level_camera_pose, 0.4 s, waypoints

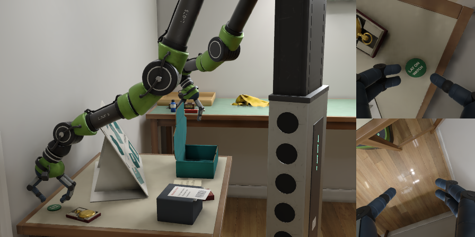R 47 453 1986, 0 100 0, -86 0 51, 74, tips 0 -46 145, 12 45 147, -12 45 147. L -409 559 1279, 2 100 1, -100 2 0, 47, tips 0 33 129, 12 -32 130, -12 -32 130. Base. Camera 583, -1 23 97, 100 2 0
R512613747500600500414500551074t500500500i500500500m500500500 L398640570502600501400502500047t500500500i500500500m500500500 B500500500

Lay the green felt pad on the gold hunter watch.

L398646570502600501400502500048
